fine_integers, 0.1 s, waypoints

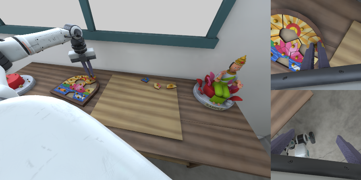R 321 -366 184, 0 0 -100, -42 -91 0, 128. L 390 588 81, 0 0 -100, 83 -56 0, 10. Base. Head 36 47. Camera 135 46 496, 55 40 -73, 58 -81 0
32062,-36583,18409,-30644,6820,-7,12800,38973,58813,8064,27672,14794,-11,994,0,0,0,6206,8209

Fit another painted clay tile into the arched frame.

32103,-36551,18408,-30639,6960,11,12800,37754,60543,8085,26382,17069,-18,632,0,3,0,6067,8220
